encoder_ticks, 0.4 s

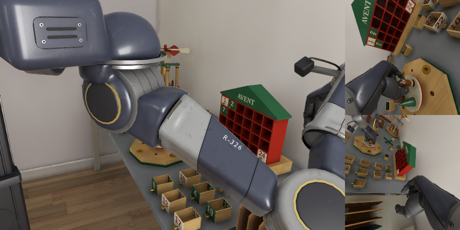R joints 69 74 -52 86 90 -94 -33, 483 -356 313, 0 0 -100, 71 71 0, 22, tips 15 21 124, 15 73 126, 7 43 74, -10 40 66, -21 39 59. L joints 40 86 -123 107 25 -62 69, 499 189 93, 15 38 -91, -94 34 -1, 9, tips 15 -31 124, 15 -64 125, 7 -44 67, -10 -41 60, -22 -41 54. Torso joints 581. Base. Camera -127 -568 568, 61 70 -37, 76 -65 4
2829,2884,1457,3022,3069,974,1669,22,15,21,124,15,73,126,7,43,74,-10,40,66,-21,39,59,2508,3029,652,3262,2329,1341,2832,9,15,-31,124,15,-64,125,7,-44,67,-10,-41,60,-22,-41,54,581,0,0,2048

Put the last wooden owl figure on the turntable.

2829,2884,1457,3022,3069,974,1669,22,15,21,124,16,73,125,7,43,74,-10,40,65,-21,39,59,2506,3011,642,3250,2311,1344,2837,0,15,-37,123,16,-58,124,6,-45,67,-10,-41,60,-21,-40,55,581,0,0,2048
